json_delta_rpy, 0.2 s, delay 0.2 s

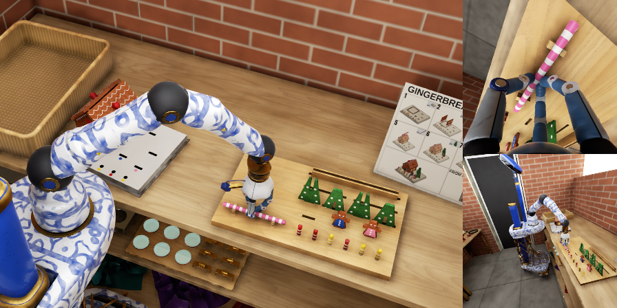R 364 -426 846, 0 1 -100, 100 4 0, 6, tips 0 -18 147, 6 5 146, -5 5 146. Base. Camera -702 -736 2216, 65 24 -72, 38 -93 3

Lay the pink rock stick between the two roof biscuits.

{"arm": {"position": {"x": 0.4, "y": 3.0, "z": 12.3}, "grip": 0.00}}
